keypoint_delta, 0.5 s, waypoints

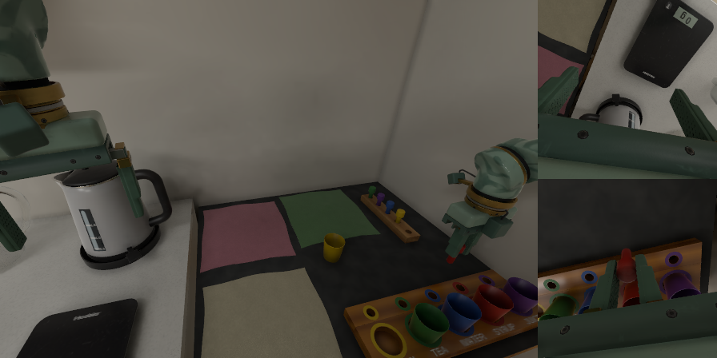R 417 384 356, 1 100 1, 97 -1 23, 21. L -226 180 211, 0 100 0, -88 0 -47, 110. Base. Head -28 30. Camera 1363, 0 50 87, 100 0 0

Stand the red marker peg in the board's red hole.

R507517458506500501494501498 L500500500500500500500500500 B500500500
